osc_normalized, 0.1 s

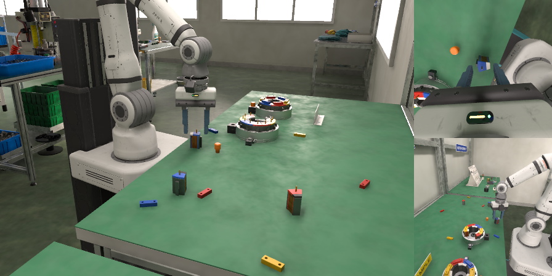R 302 5 55, 0 0 -100, -87 -50 0, 47. Base. Camera 848 -796 389, -50 79 -35, 84 54 1

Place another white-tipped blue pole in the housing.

[0.002, -0.001, -0.029, 0.000, 0.000, 0.000, 0.14, 0.000, 0.000, 0.000]
